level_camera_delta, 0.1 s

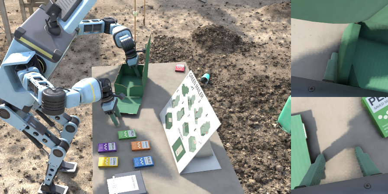R -130 1132 1395, 34 94 -9, -12 -5 -99, 60. L -29 1131 1833, 32 95 -8, -11 -4 -99, 9. Base. Camera 1948, 1 58 81, 100 -1 0

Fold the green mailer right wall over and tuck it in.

R501502500500500500501 L501507500500500500496 B500500500
